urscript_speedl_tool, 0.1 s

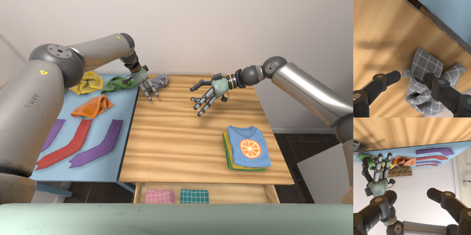R 76 460 454, -90 43 1, -2 -2 -100, 40, tips 0 -30 145, 23 102 129, 0 28 147, -23 103 129. L -175 581 633, 18 97 19, -52 -7 85, 30, tips 0 24 145, 23 -98 133, 0 -23 147, -23 -100 132. Base. Head 0 54. Camera 1446, 0 82 58, 100 0 0

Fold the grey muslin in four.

speedl(in_tool([0.000, 0.000, 0.000, 0.00, 0.00, 0.00]), a=5) # right
rq_move(174) # right
set_thumb([0.000, 0.000, 0.000]) # right
set_index([0.000, 0.000, 0.000]) # right
set_middle([0.000, 0.000, 0.000]) # right
set_ring([0.000, 0.000, 0.000]) # right
speedl(in_tool([0.000, 0.000, 0.000, 0.00, 0.00, 0.00]), a=5) # left
rq_move(194) # left
set_thumb([0.000, 0.000, 0.000]) # left
set_index([0.000, 0.000, 0.000]) # left
set_middle([0.000, 0.000, 0.000]) # left
set_ring([0.000, 0.000, 0.000]) # left
set_base([0.000, 0.000, 0.00])
set_head([0.00, 0.00])
